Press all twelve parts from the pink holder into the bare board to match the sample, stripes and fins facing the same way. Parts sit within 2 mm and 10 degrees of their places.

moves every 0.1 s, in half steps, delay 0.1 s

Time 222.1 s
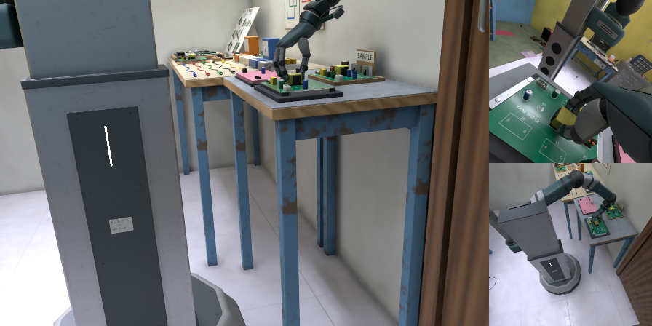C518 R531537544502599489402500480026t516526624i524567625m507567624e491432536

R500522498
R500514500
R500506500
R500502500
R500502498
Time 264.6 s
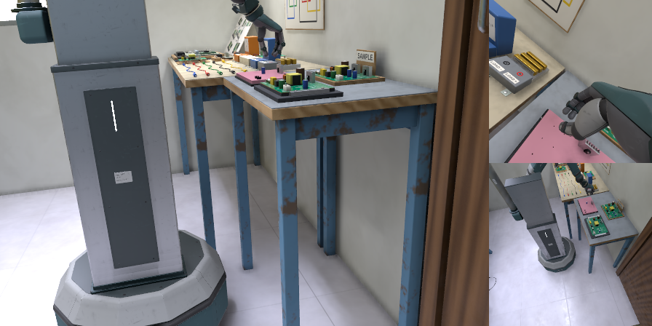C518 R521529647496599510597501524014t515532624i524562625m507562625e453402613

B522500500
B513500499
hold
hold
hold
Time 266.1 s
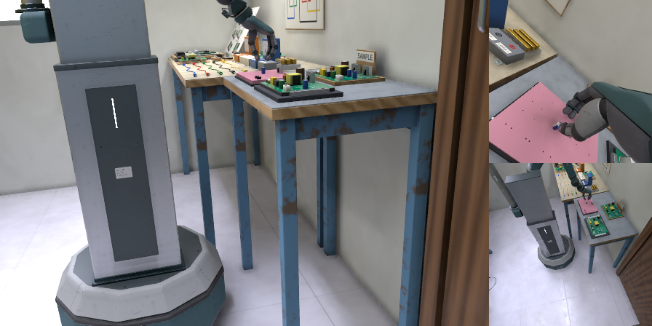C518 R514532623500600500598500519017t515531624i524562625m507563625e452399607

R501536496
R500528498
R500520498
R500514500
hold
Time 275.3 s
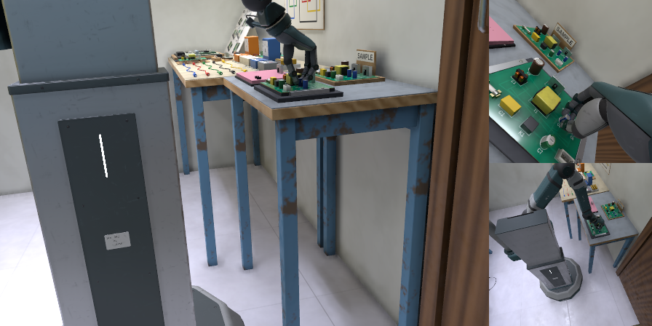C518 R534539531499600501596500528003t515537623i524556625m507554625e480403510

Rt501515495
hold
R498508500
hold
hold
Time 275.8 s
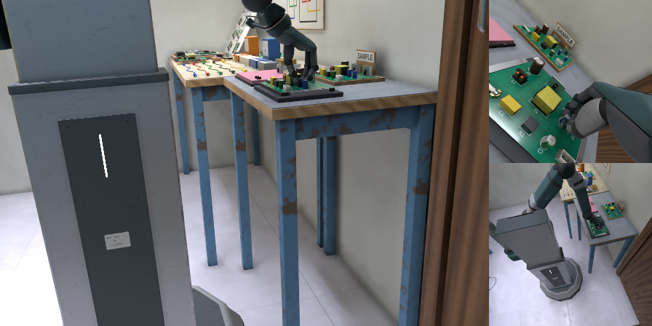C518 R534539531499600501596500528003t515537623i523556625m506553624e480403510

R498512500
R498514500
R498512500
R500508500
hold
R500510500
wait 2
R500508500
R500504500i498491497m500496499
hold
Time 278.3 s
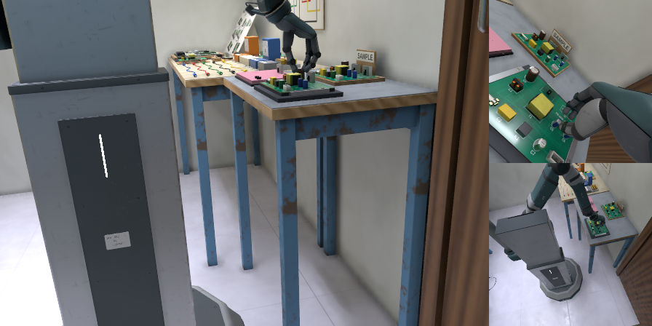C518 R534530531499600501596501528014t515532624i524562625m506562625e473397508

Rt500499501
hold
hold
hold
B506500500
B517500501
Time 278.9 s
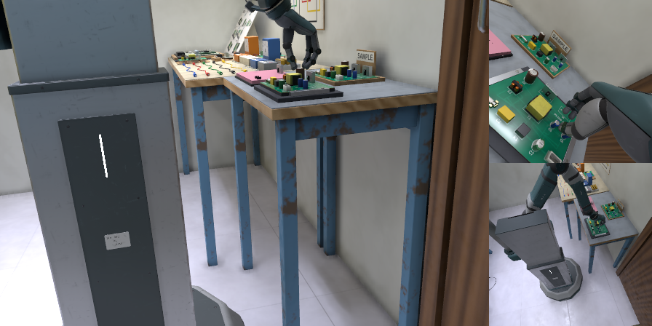C518 R534529531499600501596501528016t515531625i524562625m506562625e473396508

B530500501
B541500502
B550500502
B558500503
B564500503
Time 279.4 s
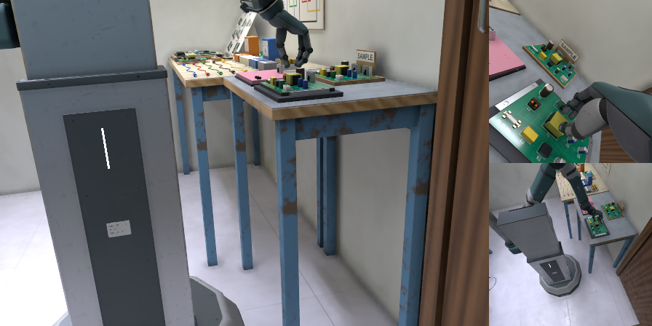C518 R529529553499600501596501528016t515531625i524562625m506562625e467396530

B568500503
B569500503
B567500503
B562500503
B557500503
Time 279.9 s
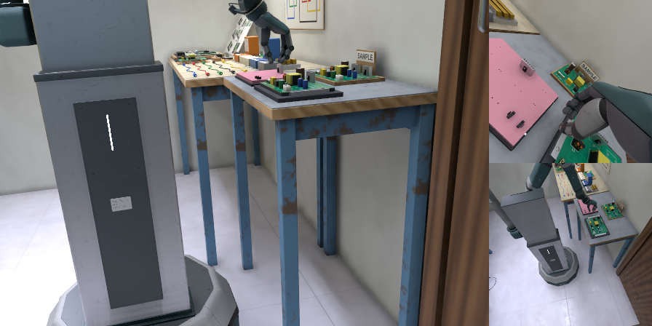C518 R520529585499600501596501529016t515531625i524562625m506562625e459396564

B550500503
B540500502
B528500501
B516500501
hold
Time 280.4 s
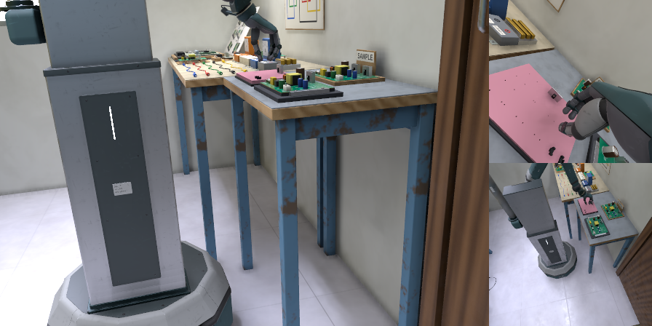C518 R515529607499600501595501530016t515531625i524562625m506562625e454396583

hold
hold
hold
hold
R514500511504502501500
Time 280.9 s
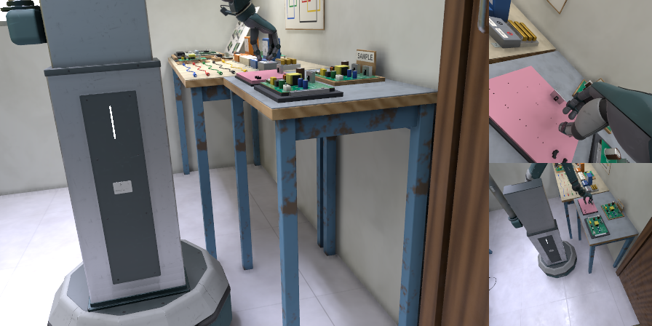C518 R515529607499600501595501530016t515531625i524562625m506562625e454396583

R530500525506506501500
R547500540510510502500
R556500546512512502500
R550508543512510501500
R538516533510508500500
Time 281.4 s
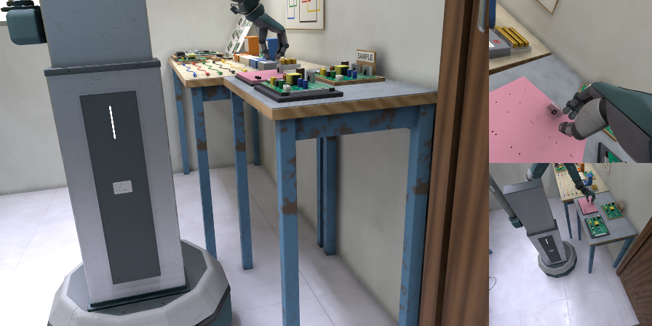C518 R526530617498600509597500522016t515531625i524563625m506562625e458401586

R521522519
R505526507
R498524502
R500520500
R500512500
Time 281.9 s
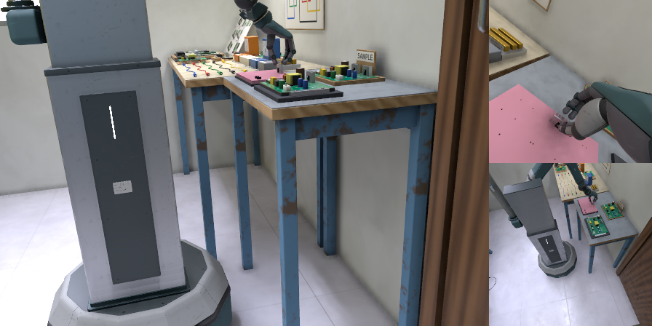C518 R528535619498599512598500521016t515531625i524563625m506562625e463407589

R500508500
hold
hold
R500500500
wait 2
R500500502t500506500i500495500m501496500
hold
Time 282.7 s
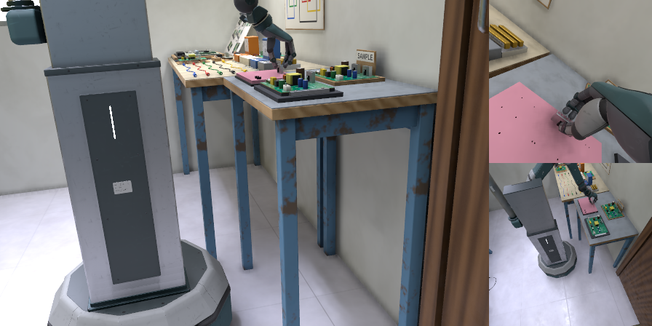C518 R528537619498599512598500521016t515531625i524562625m506562625e463407589

R500500502i500495500m500496500
Rt500506500i500495500m500495500
Rt501504498i500498499m500499499
Rt502512496i499495498m500496498
Rt502519492i498492496m499493496
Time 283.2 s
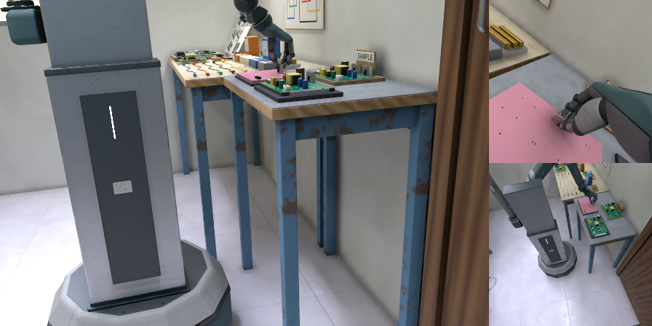C518 R528537620498599512598500521007t515536625i524558626m507558625e463407589

Rt502520492i498491496m499492496
Rm499491496
R500498500
R500494500t502518493i498490497
R500488500
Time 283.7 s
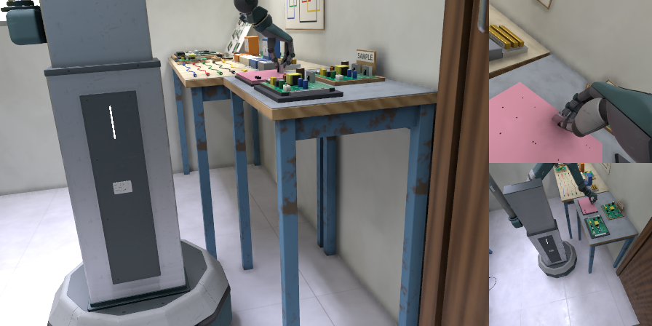C518 R528537620498599512598500521005t515538624i524558625m506558625e463407589

R500478500
R500468500
R498460500
R500456500
R500462500
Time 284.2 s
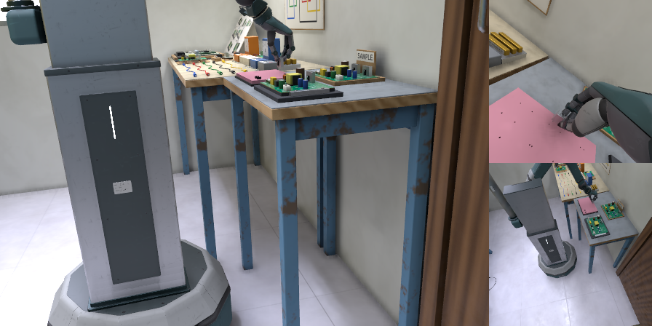C518 R528528620498599512598500521005t515538624i523557625m506558625e458402587

R500470500
hold
R500494502
hold
hold
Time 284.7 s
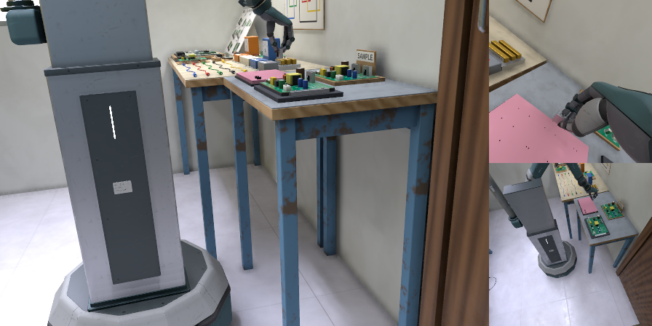C518 R528524620498599512598500521005t515538624i523557625m506558625e456399586

R500500498
B495500501
B485500501
B474500500
B464500500
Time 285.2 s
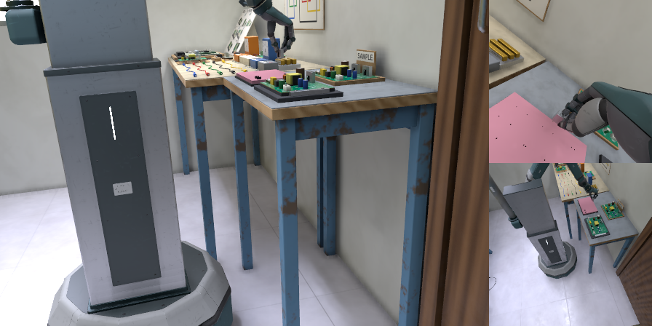C518 R529524615498599512598500521005t515538624i523557625m506558625e457399581

B455500500
B447500500
B440500499
B435500499
B431500500
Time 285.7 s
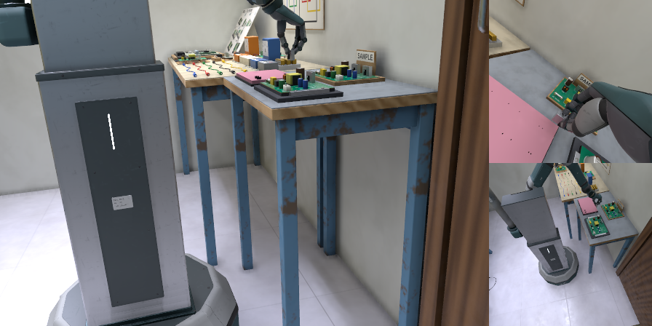C518 R537524587498599512598500521005t515538624i523557625m506558625e465399554

B430500500
B429500500
B431500500
B434500500
B440500500
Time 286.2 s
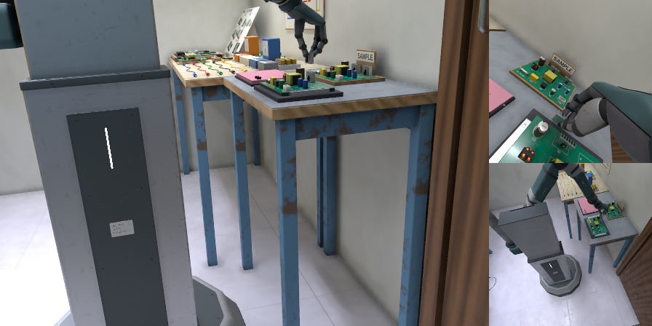C518 R546524549498599512598500521005t515538624i523557625m506558625e473399519

B447500500
B455500500
B464500500
B475500500
B485500500
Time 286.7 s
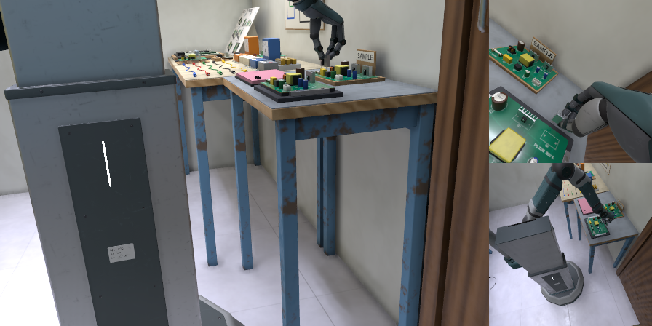C518 R551524531498599512598500521005t515538624i523557625m506558625e479399498

hold
hold
hold
hold
Rt501517493
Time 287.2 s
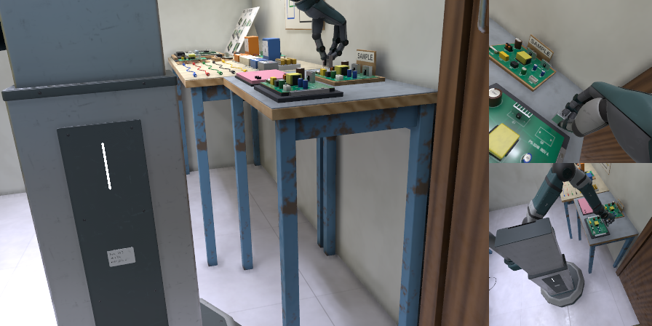C518 R551524530498599512598500521005t515538624i523557625m506558625e479399496

hold
hold
R485508503500500502500
R474516507499498504500
R478528506499498504500
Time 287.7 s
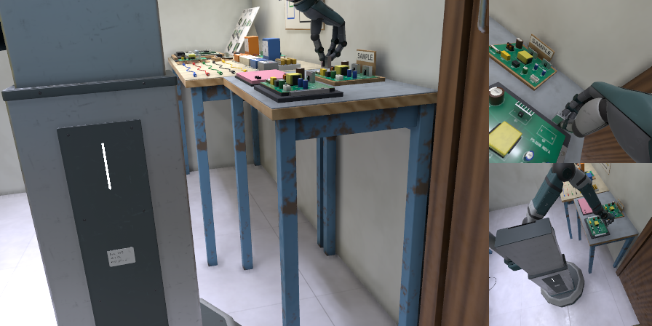C518 R548526531496599512598501522005t514538624i523557625m506558625e479399497

R491536502
R498536500
R500528500
R498518500
R500512500
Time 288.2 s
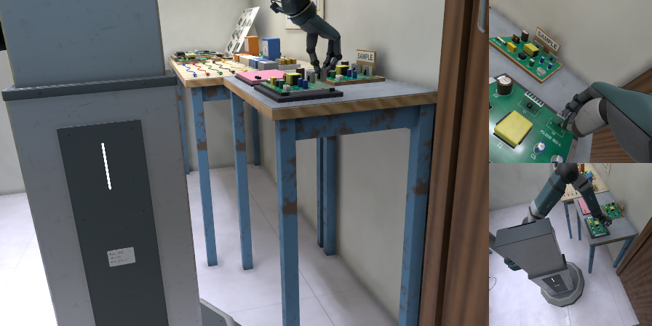C518 R547533531495599511598502522005t514538624i523557625m506558625e483404499

hold
hold
hold
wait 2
R500500500502504500500
R500502498504506501500
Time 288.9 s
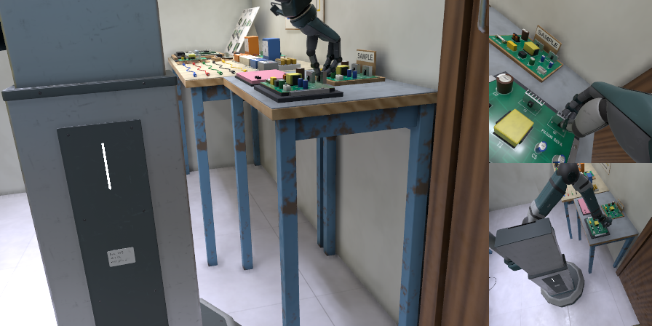C518 R548534531495599512598502521005t514538624i523557625m506558625e484404499

R500504498
R500506500
R500508500
R498510500
hold
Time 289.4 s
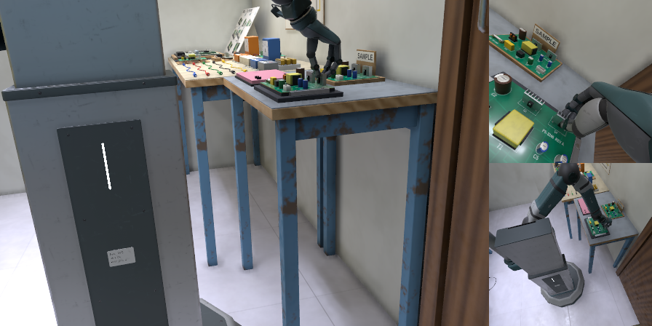C518 R547536530495599513598502519005t514537624i523557625m506557625e485406499

hold
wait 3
R500514500
R498526500
R498530500t503519493i499492497
R498536500
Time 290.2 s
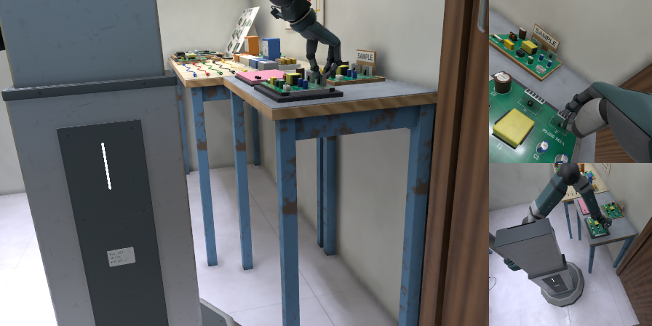C518 R547536530496599514598501519004t514537623i523557625m506557624e485406500

R498536500
R498538500
R498538500
R498536500
R498528500
R500518500
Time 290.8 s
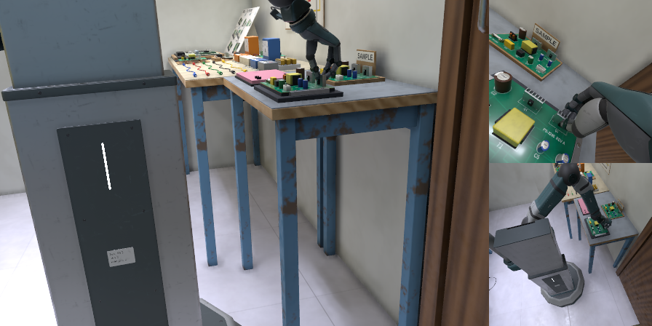C518 R547536530496599514598501519004t515538623i524557625m506557624e485406500

R500510500
R500504500
R500504500
R500504500
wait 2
R502502500t501510497i499496498m500496498
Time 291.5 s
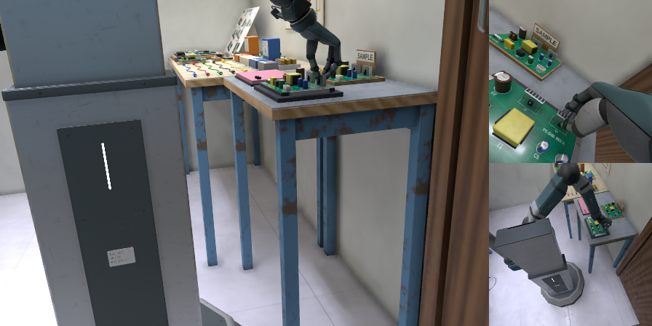C518 R547536530495599513598502519005t515537624i524557625m506557624e485406499

R502498502t500501500i500500501m500499500
Rt500498500i500502500m500502500
Rt500497500i500503500m500504500
R500494500
R500486500m500501500
R500478500i500501500
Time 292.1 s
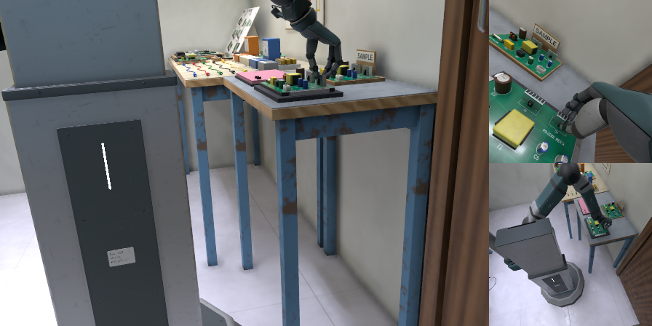C518 R548535531495599513598502519012t514534624i524560625m506561625e484405499

R500472500i500501500
R500474500t501499500i500501500m500501500
R500480500i500501500
R498490500i500501500
Rt500499500m500501501
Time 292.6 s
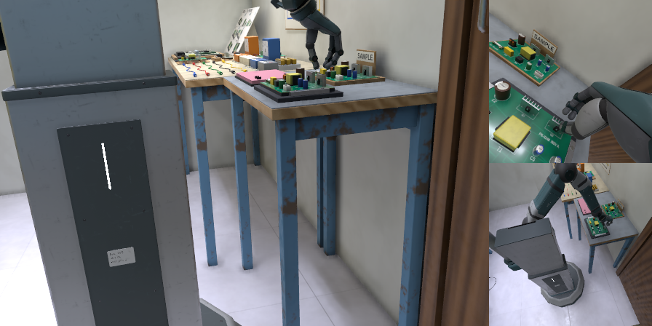C518 R548529531495599513598502519013t515533624i524561625m506561625e481401498

hold
hold
R497478495t500487500i500512500m500512500
R492460490t500476500i500524500m500524500
R482460480498498500500t500465500i500534500m500531500
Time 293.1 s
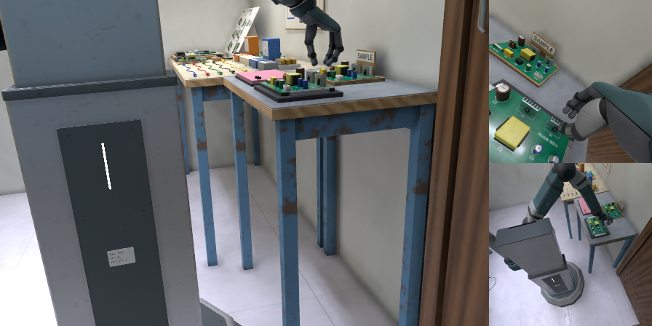C518 R546524529496599513598502519045t515518625i524577626m507577626e478398496

R471472471494496499500t501467499i500534499m500534500
R462472459493494496500t500476498
R451468449491492496500i500511498
R447464442489490496500t500495499
R448466444489490496500
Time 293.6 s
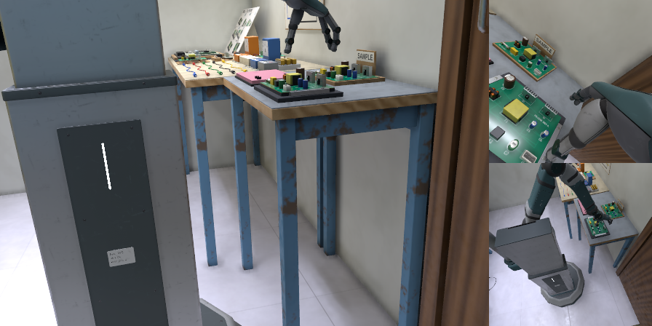C518 R536517518499600506597500525096t515488623i524604625m507606626e467389490

R457472454490492498500
R467478464492494498500
R482488480
hold
R502500498500500502500
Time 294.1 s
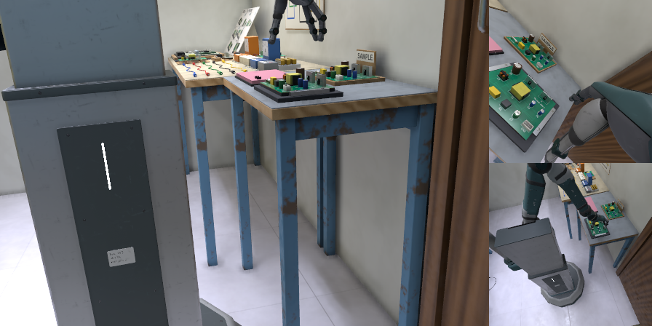C518 R529512511500600500596500529096t515488623i524603625m507606626e459384486

hold
R500500498
hold
hold
hold
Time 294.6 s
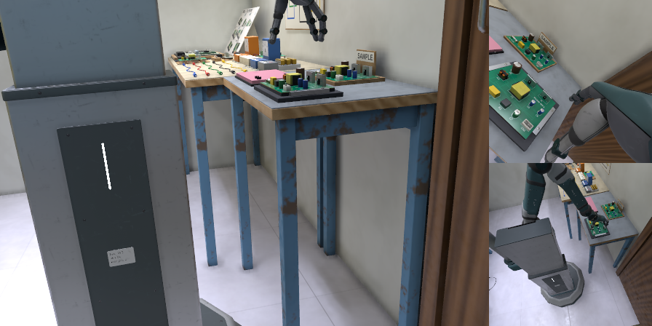C518 R529512510500600500596500528096t515488623i524603625m507606626e459384486

hold
hold
hold
hold
hold
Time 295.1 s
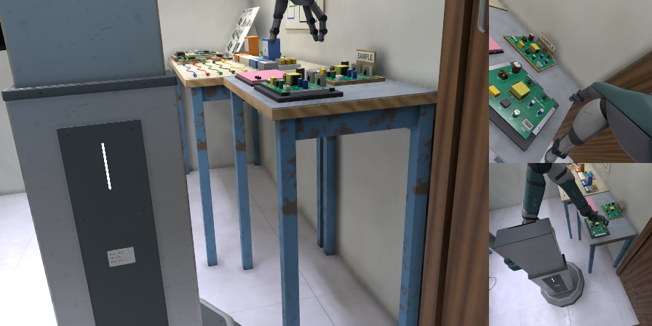C518 R529512510500600500596500528096t515488623i524603625m507606626e459384486

done
